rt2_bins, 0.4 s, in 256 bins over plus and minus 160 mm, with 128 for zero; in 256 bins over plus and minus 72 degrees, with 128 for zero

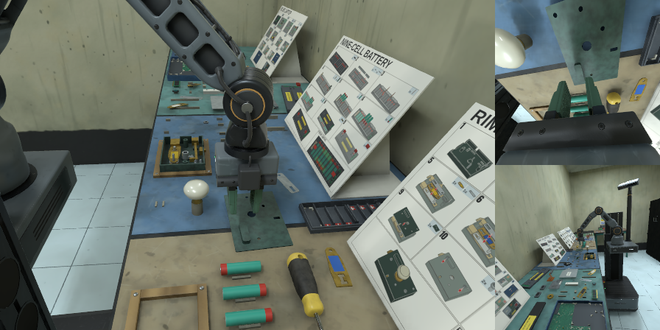R -36 -447 878, 1 1 -100, -1 -100 -1, 27. Base. Camera -488 -370 1225, 85 -15 -51, -15 -99 4

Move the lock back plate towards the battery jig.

0 127 127 120 128 128 128 181 128 128 128
